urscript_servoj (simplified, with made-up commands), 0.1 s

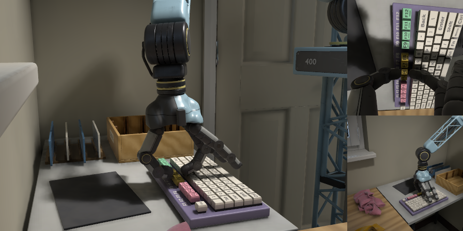R joints 41 61 49 111 -65 46 -116, 647 -26 40, -6 2 -100, -96 28 7, 16, tips 0 -21 158, 30 122 160, 0 18 160, -30 125 156. Torso joints 534. Base. Camera 1053 587 306, -54 -82 -18, -84 54 0
servoj([0.7102, 1.0640, 0.8609, 1.9440, -1.1309, 0.8108, -2.0194])
rq_move(228)
set_thumb([0.000, -0.021, 0.158])
set_index([0.030, 0.122, 0.160])
set_middle([0.000, 0.018, 0.160])
set_ring([-0.030, 0.125, 0.156])
set_torso([0.534])
set_base([0.000, 0.000, 0.0000])

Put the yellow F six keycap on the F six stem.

servoj([0.7255, 1.0476, 0.8869, 1.9500, -1.1147, 0.8315, -2.0277])
rq_move(226)
set_index([0.030, 0.124, 0.157])
set_middle([0.000, 0.019, 0.160])
set_ring([-0.030, 0.125, 0.157])
set_base([0.000, 0.000, 0.0004])
